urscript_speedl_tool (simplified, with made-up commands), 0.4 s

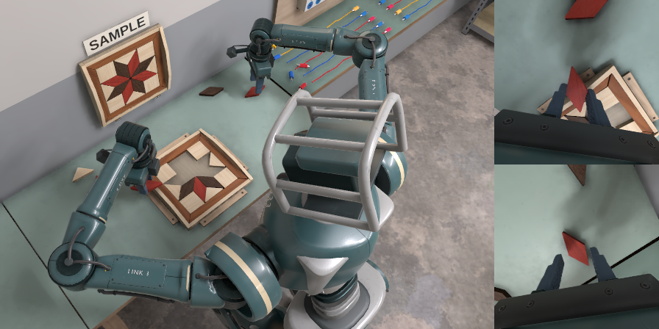R 94 1009 960, 0 100 0, -27 0 96, 46. L -207 991 563, 0 100 0, 18 0 98, 33. Base. Camera 1051, 5 84 54, 100 -6 0

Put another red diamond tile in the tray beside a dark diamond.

right: speedl(in_tool([0.000, 0.000, 0.000, 0.00, 0.00, 0.00]), a=5)
right: rq_move(147)
left: speedl(in_tool([-0.140, 0.106, 0.014, 0.00, 0.01, -0.25]), a=5)
left: rq_move(196)
set_base([0.000, 0.000, 0.000])
